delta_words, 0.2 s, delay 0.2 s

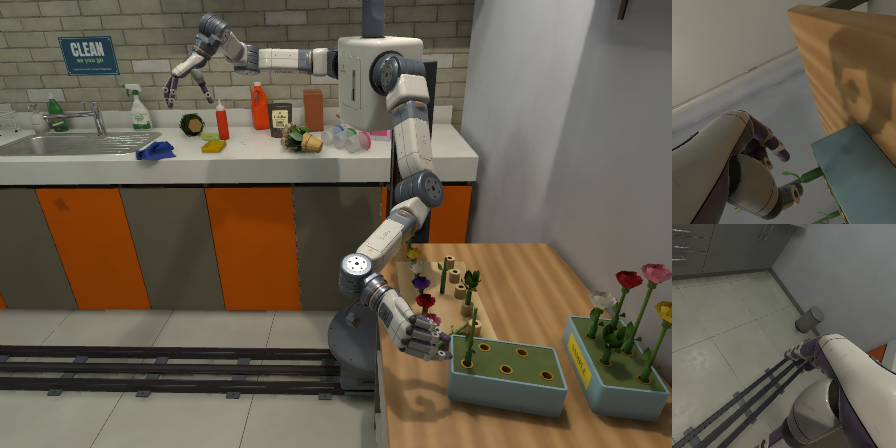R -447 230 1306, 0 100 0, -92 0 -39, 96, tips 15 -12 123, 21 106 124, 4 106 125, -13 107 122, -28 104 102. L 189 562 601, 94 29 -18, 19 0 98, 14, tips 16 -26 124, 16 -68 125, 6 -43 74, -10 -40 66, -22 -39 59. Camera 670, -1 45 89, 100 2 0

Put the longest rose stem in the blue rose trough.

R right 1 tipaway 0 L left 18 up 38 away 27 tipaway 14 cw 8 tipright 2t500501500i501500499m500500500r500500500l500500500
